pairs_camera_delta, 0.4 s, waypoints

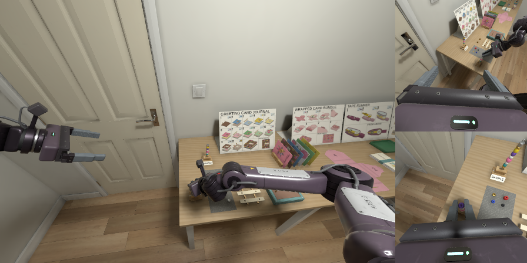R -11 241 632, -33 25 91, 85 -33 40, 15. L -335 46 441, 61 18 77, 59 55 -60, 110. Base. Camera 734, 0 -78 -63

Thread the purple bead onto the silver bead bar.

R: position x=+0 y=+21 z=+18 rotation rx=+0.1 ry=-0.1 rz=+0.1 grip=+15 | L: position x=+0 y=+0 z=+0 rotation rx=+0.1 ry=-0.1 rz=+0.0 | base forward=+0 left=+0 turn_left=+0.0
